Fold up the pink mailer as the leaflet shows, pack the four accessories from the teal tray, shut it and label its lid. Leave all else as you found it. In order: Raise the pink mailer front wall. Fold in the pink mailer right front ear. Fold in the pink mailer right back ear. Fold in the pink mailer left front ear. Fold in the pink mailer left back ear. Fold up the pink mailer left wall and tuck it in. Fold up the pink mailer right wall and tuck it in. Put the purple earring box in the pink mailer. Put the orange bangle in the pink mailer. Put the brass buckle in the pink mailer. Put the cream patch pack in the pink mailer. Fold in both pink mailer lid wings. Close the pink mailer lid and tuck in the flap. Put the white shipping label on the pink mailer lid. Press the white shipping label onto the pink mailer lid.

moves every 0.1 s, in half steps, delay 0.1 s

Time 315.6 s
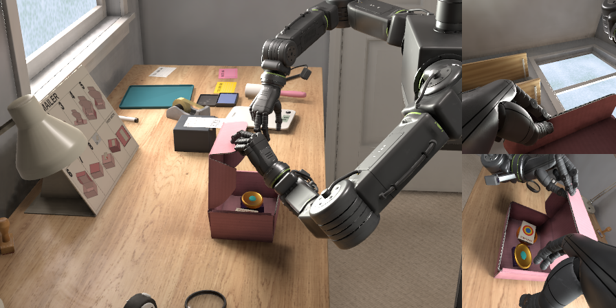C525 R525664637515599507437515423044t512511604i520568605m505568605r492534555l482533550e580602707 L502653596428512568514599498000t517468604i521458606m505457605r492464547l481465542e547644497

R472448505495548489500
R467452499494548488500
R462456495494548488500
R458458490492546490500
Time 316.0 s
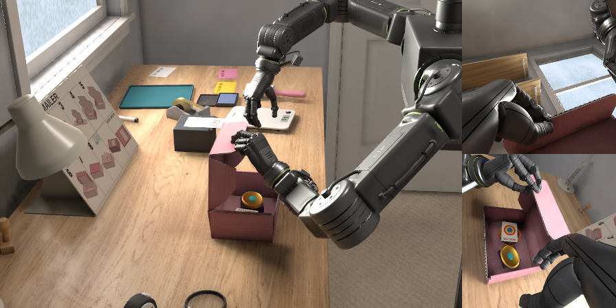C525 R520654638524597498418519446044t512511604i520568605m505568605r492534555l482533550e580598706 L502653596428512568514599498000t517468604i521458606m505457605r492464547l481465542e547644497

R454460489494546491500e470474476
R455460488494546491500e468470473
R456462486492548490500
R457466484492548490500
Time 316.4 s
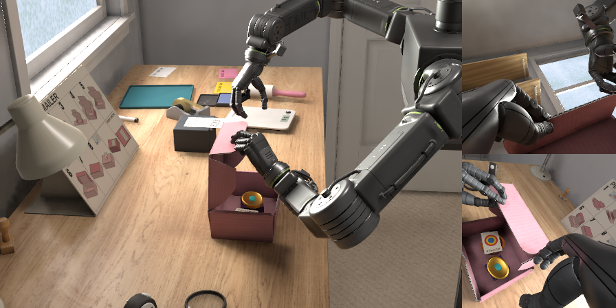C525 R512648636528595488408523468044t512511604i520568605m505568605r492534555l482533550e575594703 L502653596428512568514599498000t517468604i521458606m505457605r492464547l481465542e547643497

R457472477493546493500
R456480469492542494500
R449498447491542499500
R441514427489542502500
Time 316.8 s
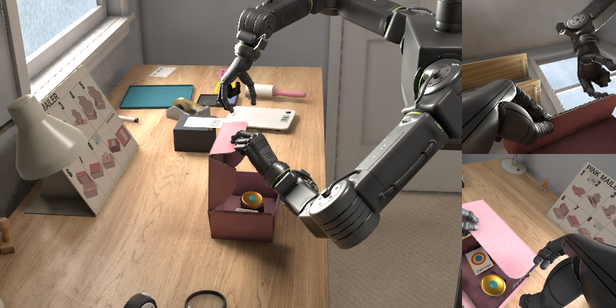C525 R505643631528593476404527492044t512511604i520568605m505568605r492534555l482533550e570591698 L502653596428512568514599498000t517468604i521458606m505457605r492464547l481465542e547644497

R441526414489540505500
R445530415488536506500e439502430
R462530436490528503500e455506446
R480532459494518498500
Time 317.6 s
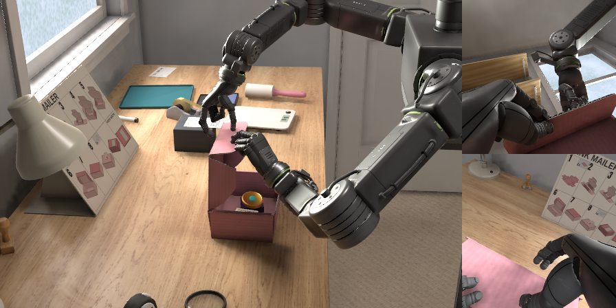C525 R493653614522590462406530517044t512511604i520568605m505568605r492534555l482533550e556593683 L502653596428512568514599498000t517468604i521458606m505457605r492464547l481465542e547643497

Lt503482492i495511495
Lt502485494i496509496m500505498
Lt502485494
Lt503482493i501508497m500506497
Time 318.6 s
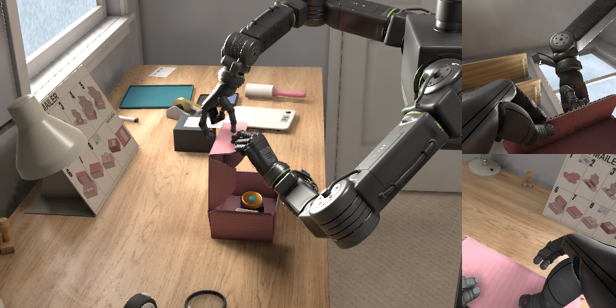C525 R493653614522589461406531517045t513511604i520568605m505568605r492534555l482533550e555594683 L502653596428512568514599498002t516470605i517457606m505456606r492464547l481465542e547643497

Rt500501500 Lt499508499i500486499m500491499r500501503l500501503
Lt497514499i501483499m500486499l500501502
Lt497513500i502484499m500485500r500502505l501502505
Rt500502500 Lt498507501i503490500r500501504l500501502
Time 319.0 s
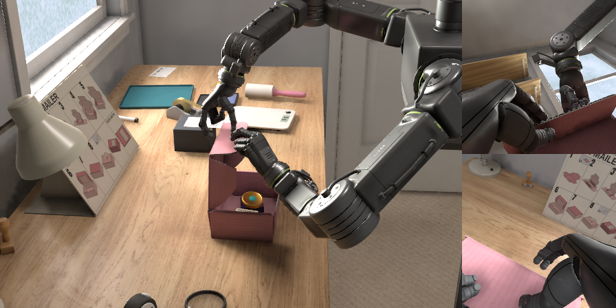C525 R493653614522589461406531517045t513510604i520568605m505568605r492534555l482533550e555594683 L502653596428512568514599498019t515478604i517447606m505446605r492465549l481466544e547643497

Lr500500502l501502503
Lt499500500r500500502l501501502
Lr500500502
Ll500500501
Lr500500503l500500501
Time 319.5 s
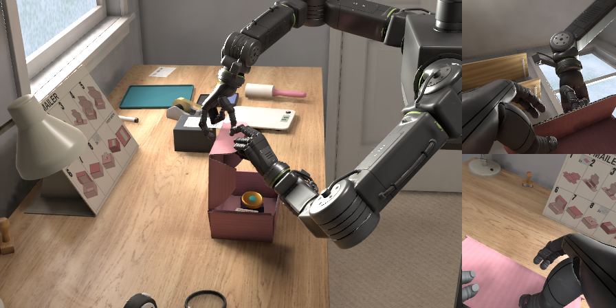C525 R493653614522589461406531517045t513511604i520568605m505568605r492534555l482533550e555594683 L502653596428512568514599498035t513485605i520437606m505437605r492466553l482468548e547643497

hold
R504506501500500497500 L507504497500500497500r500500503
R504514501500500490500 L514510490499500494500l500499501
R504520501497500483500 L523518484498500489500r499500501
R503524502497500480500 L527522480498500486500r500500499
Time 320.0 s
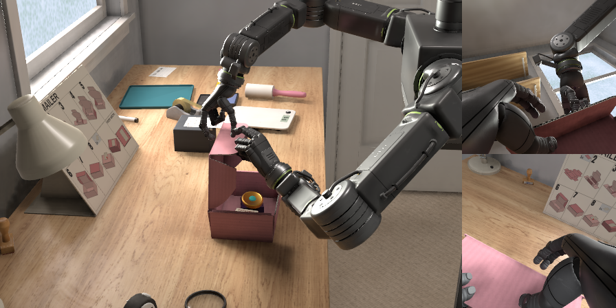C525 R493654614525588461408534517045t513511604i520568605m505568605r492534555l482533550e555594683 L503654595428513568516599497036t513485604i520437606m505437605r492466557l482467550e548644496

R504526501497500480500t499502501 L528520474496502485500
R504526501497500483500 L530514465495502482500
R506522499498498486500t498503500 L534508445492502477500
Rt498504500 L541500421487504469500
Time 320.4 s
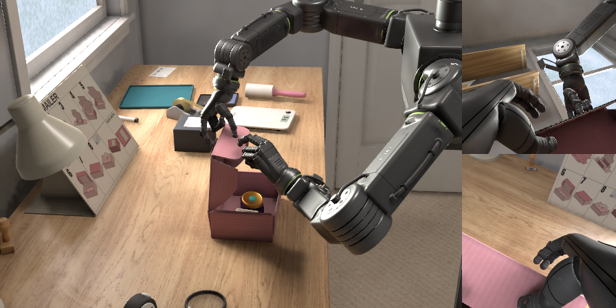C525 R494658614535584459412545516047t513509605i520568605m505568605r492534555l482533550e553598681 L508657590430522568525597495036t513485604i520437606m505437605r492466556l482467550e551643492

Rt498505499 L545494402485506465500
Rt498506499r500500501 L547492391482506463500
L544492399484506464500
Rt498507500 L538492414487504469500
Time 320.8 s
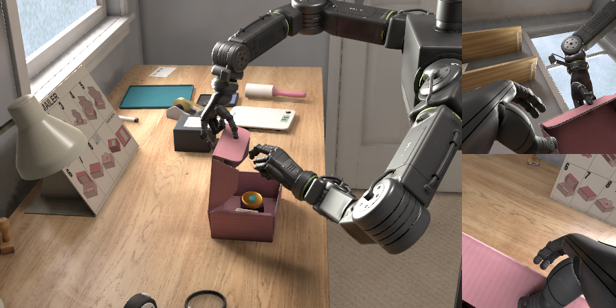C525 R494659614538583459413547515047t513508605i520568605m505568605r492534555l482533550e553599680 L514658577437539567541590487036t513485604i520437606m505437605r492466556l482467550e561632476

Rt498507500 L527494441491502479500
Rt499508500 L514496466
Rt499508499
hold
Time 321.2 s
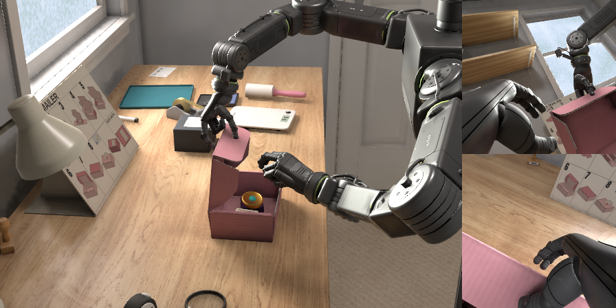C525 R494659614538583459413547515047t513509605i520568605m505568605r492534555l482533550e553599680 L520657564444552565554582481036t513485604i520437606m505437605r492466556l482467550e573622467

Rt499508499
Rt499509499r500500502
R503504502
hold
Rt499510499 Le511512498
Le520520497
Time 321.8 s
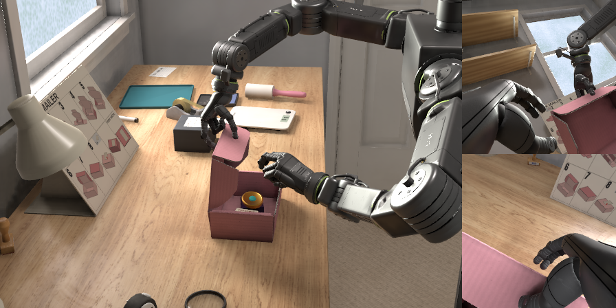C525 R494659614538583459413547515046t513510604i520568605m505568605r492534555l482533550e553599680 L519657564444552565554582480036t513485604i520437606m505437605r492466556l482467550e573621466

Le526524494
Le527526497
Le526526498
Rt498511500 Le527528500
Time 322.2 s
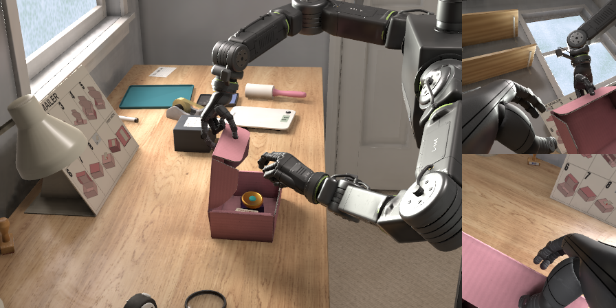C525 R494659614538583459413547515046t513510604i520568605m505568605r492534555l482533550e553599680 L520657564445552565554582480036t513485604i520437606m505437605r492466556l482467550e577625466

L502500501500500500500e529530501
Le532532500
Rt499510499 Le535536503
Le541540504
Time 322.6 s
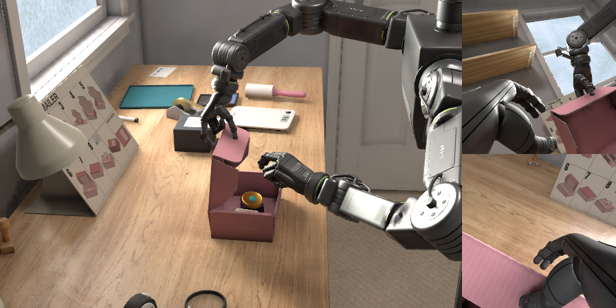C525 R494659614538583459413547515045t512511605i520568605m505568605r492534555l482533550e553599680 L520657564445552565554582480036t513485604i520437606m505437605r492466556l482467550e582629465

Le546546508
Rt499510498 Le554554514
Rt499507499i500498500m500499501 L499500502500500500500t500498500i500502500m500502500e556560518
Rt500505499i500499500m500499500r500500501 L486502500494502491500t500495500i500506500m500505500e524532512
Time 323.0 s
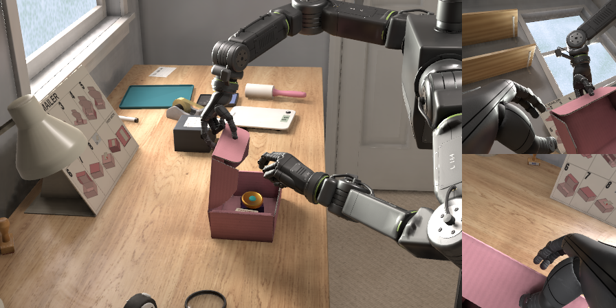C525 R494659614538583459413547515044t512511605i520568605m505568605r492534555l482533550e553599680 L520657564445552565554582480036t513485604i520437606m505437605r492466556l482467550e589636466

Rt501509499i500496500m500497500r500500499l500500499 L467504501487506481500m500505500
Rr500500498 L454506502479510471500t500496500i500506500m500505500
Rl500500498 L446508504475512466500t500496500i500506500m500505500
L444510500473512462500t500496500i500506500m500505500
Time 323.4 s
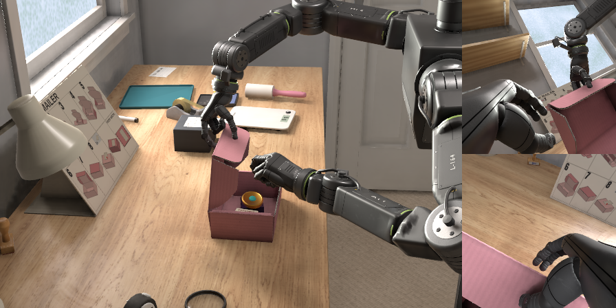C525 R494659614538583459413547515041t513511604i520564605m505565605r492534554l482533549e553599680 L514659565454563563562574472024t513480604i520444606m505443605r492466556l482467550e588638467

Rt500503500i500501500r500500502l500500501 L443510497473512462500t500496500i500506500m500505500
L443510497473512462500t500496500i500506500m500505500
Rt500504500r500500503 L443510497473512462500t500496500i500506500m500505500
R509504501501500506500r500500503l501500501 L442510499473512462500t500496500i500507500m500506500
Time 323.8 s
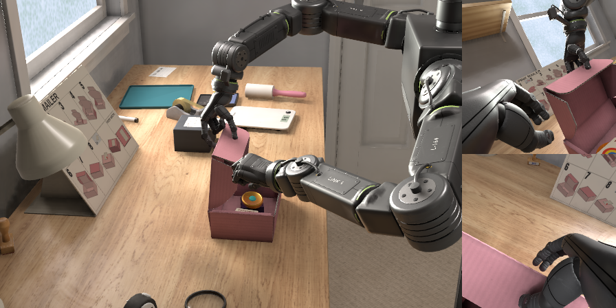C525 R494659614537583459413547515042t513511604i520564605m505565605r492534554l482533549e553599680 L505662565474579555573554457012t513475604i520451606m505449606r492466556l482467550e573626468

R518504498501500508500t499506500 L441508500472514463500t500495500i500506499m500506500
R524506497502500514500 L440508502472514463500t500495500m500506500
R530506496502500518500t499507500e515486518 L442508503472514463500t500495500e418430555
R530508496502500521500 L444508507472512463500t500495500e420444558
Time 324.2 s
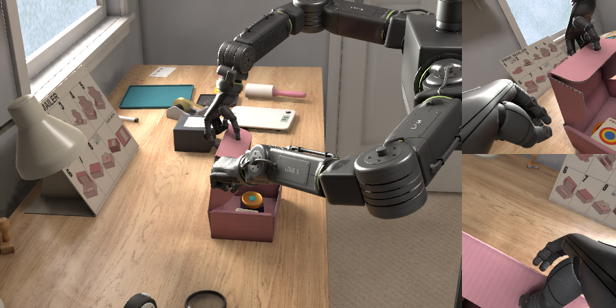C525 R496659613533586460411542516041t513511605i520565605m505565605r492534555l482533550e554598682 L496665564496590543578530445000t513470605i520458605m505456606r492466556l482467550e559615473

R530510496504498522500t500507499r500500503 L446508511472512463500t500495500
R530512496504498522500t500508499 L447512519479512468500t500497499m500502499
R531512495503500524500 L446516528484510477500t501487495i498506498m499507496r500500498l500500499
R530516496503500524500 L439526548490506486500t503476488i496513495m499512493l500500498
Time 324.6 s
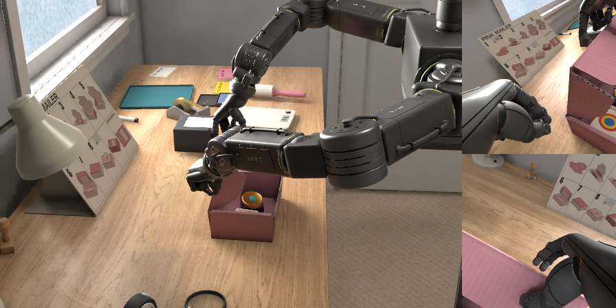C525 R500660613522590462406530516040t513512605i520565605m505565605r492533556l482533550e556595685 L487667566517594529578505437000t513466605i520458605m505458605r492466556l482467550e546608483

R530516496503500524500t499508499 L431536567t505467480i495518491m498516489r500500497
R530518496503500524500 L436546587t505470481l501500498e439528601
R527518497503500524500t499509499r499500502 L447552602t503480488i495511494m499508495r500500498l501500498e444530607
R527520497503500524500e506514509 L477552613t505479486i495513493m499506497r500500498e456526601
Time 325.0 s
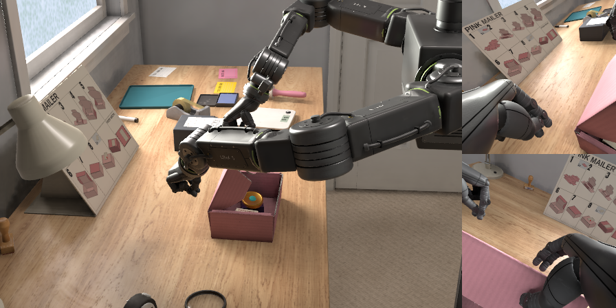C525 R504662612511593464403518517040t513512605i520565605m505565605r492533556l482533550e558596687 L477672574523594526576499435000t512454600i519462604m504468599r492466553l482467548e536611497

R527520497503500524500 L505552618500498503500r500500498l500500498e464522592
R521514498502500518500r500501502 L525554618t505478485i496514492m499506496r500500498l500500498e471518587
Rt499508499 L534560615t504480487i496512493m499505496r500500498e475520588
L536560606r500500498l500499498e482522585
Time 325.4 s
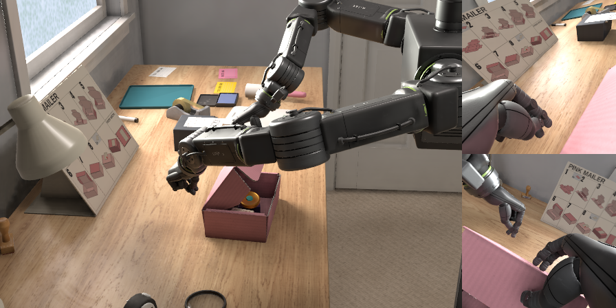C525 R508664611498594466402505517037t513515604i520565605m505565605r491534557l482533550e559598688 L476682595523594526577499436000t512454600i519463604m504468600r492466550l482467545e529615513

Rt499506499r500500499 L533558589t505479485i496512493m499506496e487524581
R502502501t499505499 L531546563i496513493r499499498e493518559
Rm500498500 L532532537l500499499
Rt499504500 L535518517t505479486i496512493m499506496
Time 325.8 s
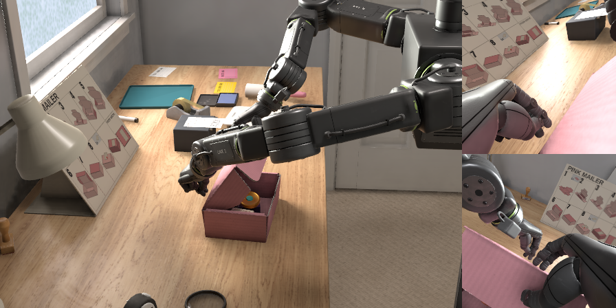C525 R508664611497594466402504517037t513516604i520565605m506566605r491534556l482533550e559598689 L481691609522594526577500436000t512454600i519463603m504468599r492466548l482466544e527618526

Rt498503500 L534508504r500499499
Rm499497500r501500499 L527502500
L518502498i495513493m499508496r500499499
Rt499504500
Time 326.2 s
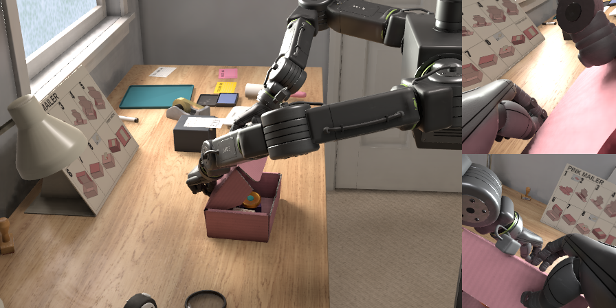C525 R508664611498594466402504517038t512514605i520565605m505564605r492534555l482533550e559598689 L485693611521594526577500436000t513453600i519462604m504468600r492465547l482465543e526617526

Rm500501500 Lr500499500
hold
Lm499508494
Rr499500501
R504504501501498506500t500505499
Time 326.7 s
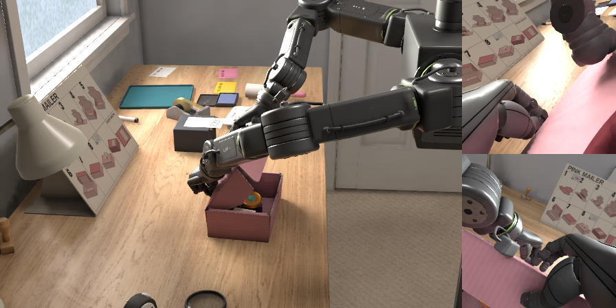C525 R508664611498594466402504517039t512514605i520565605m505565605r492534555l482533550e559598689 L486693611522594526577500436000t513453600i520462604m504468600r492464547l482465543e526617526

R512512496502494511500
R522520493503490520500
R527526492503486524500t500504499
R527530492503486527500r500500502
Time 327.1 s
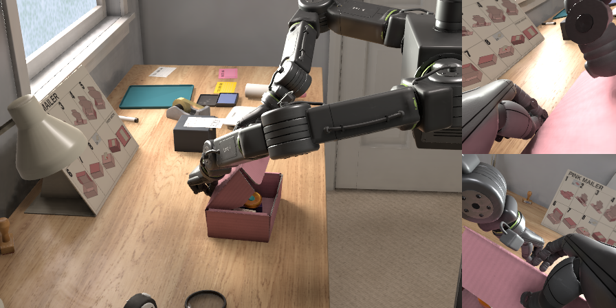C525 R509666611494594467401499515038t512514604i520565605m505565605r492534555l482533550e559600689 L486693611522594526577500436000t513453600i520462604m504468600r492464547l482465543e526617526

R525532493502490526500
R525534493502492526500
R523534494501496523500e503548502
R521536495501498523500t499506500e501548498
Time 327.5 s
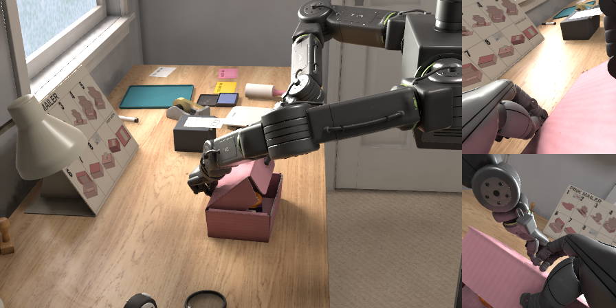C525 R514671609481593468402483508040t513512604i520565605m505565605r492534555l482533550e560607691 L486693611522594527577500436000t513453600i520462604m504468600r492464547l482465543e526617526

R520534497499500522500e501544496
R520534497501500520500t499507500e502546497
R517536497500500514500m501499500e502542494
R517536497500500510500t499508500r500500499
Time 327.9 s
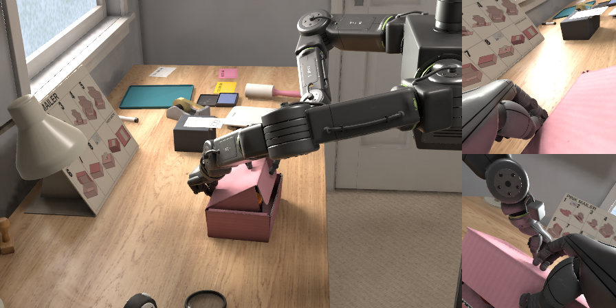C525 R516676609471590468404472507041t513512605i520565605m505566605r492534556l482533550e561614691 L486693611521594526577500436000t513453600i520462604m504468600r492464547l482465543e526617526

R515538496500500510500
R514532498501500508500t500507499i500498500
R510522497t501510498i500496499m499496499r500500498l500500499
R504512498500500503500r500500497l500500498
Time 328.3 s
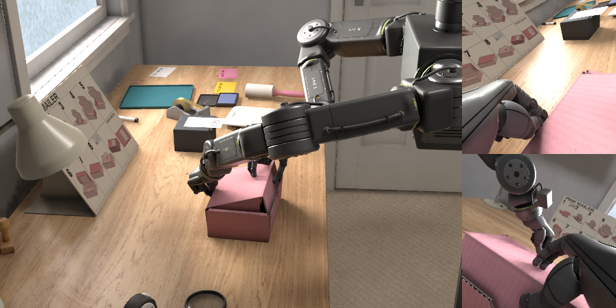C525 R519682609466589469406467507041t512512605i520564605m506567605r492534556l482533550e561620690 L486693611522594526577500436000t513453600i520462604m504468600r492464547l482465543e526617526

Rt500509499
Rr500500498l500500498
Rr500500498l500500498
Rt500507499m500496500
Rt500503500m500499500r500501500l501500500
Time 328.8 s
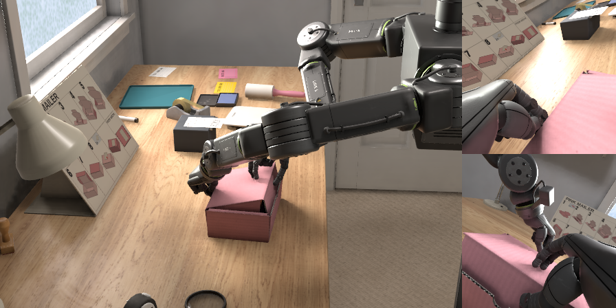C525 R519682608465588469406466507040t512512604i520561604m505567605r492533552l482533547e561622689 L486693611522594526577500436000t513453600i520462604m504468600r492464547l482465543e526617526

Rt500499500m500501500r500500501l500500501
Ri500501500
Rt500499500i500503500m500503500l500500501
Rt500498500i500504500m500503500
Rt500496500i500506500m500505500
Rt500494500i500509501m500506501r500500502l500500501
